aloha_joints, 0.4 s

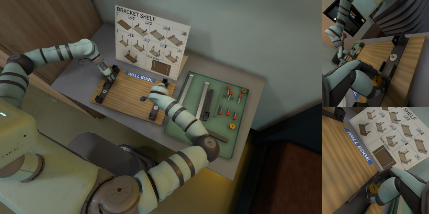R joints 66 48 -70 103 60 -72 79, 532 -95 36, -1 0 -100, 95 33 -1, 19, tips 12 23 104, 20 55 105, 5 54 104. L joints 65 60 -68 81 142 -78 -62, 494 218 35, 0 0 -100, 26 97 0, 19, tips 13 -23 104, 20 -56 105, 5 -53 105. Torso joints 232. Base. Camera 194 -315 833, 31 22 -92, 45 -89 -5
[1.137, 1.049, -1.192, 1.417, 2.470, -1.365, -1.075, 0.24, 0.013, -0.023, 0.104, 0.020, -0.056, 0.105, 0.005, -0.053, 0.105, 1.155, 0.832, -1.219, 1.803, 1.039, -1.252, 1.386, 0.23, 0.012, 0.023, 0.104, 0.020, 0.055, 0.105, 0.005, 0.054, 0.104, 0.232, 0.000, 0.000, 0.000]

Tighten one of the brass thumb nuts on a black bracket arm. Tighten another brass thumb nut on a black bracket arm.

[1.274, 0.799, -1.249, 1.099, 2.685, -2.077, -1.451, 0.05, 0.015, -0.040, 0.099, 0.018, -0.044, 0.102, 0.005, -0.044, 0.101, 1.161, 0.575, -1.159, 1.679, 1.252, -2.115, 2.505, 0.05, 0.014, 0.041, 0.098, 0.018, 0.045, 0.102, 0.005, 0.045, 0.101, 0.232, 0.000, 0.000, 0.000]
